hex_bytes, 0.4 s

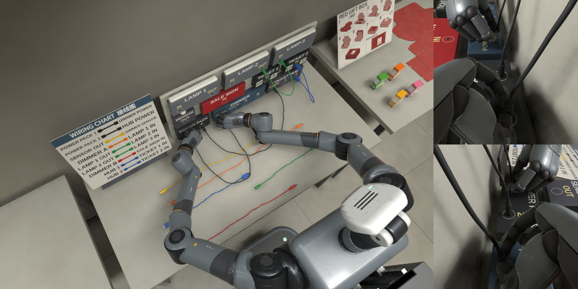R 26 1235 720, -45 61 65, -89 -23 -40, 1, tips 17 31 109, 24 52 109, 6 45 63, -14 43 57. L -130 1233 633, -41 64 65, -77 14 -62, 0, tips 17 -34 108, 25 -56 109, 6 -45 63, -14 -43 56. Base. Camera 1279, 0 90 43, 100 0 0

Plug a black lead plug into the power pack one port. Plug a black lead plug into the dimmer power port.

800800800800800800FFF8008008008008008008008008008008008008028027FE8B0815735FFF800800800800800800800800800800800800800800800
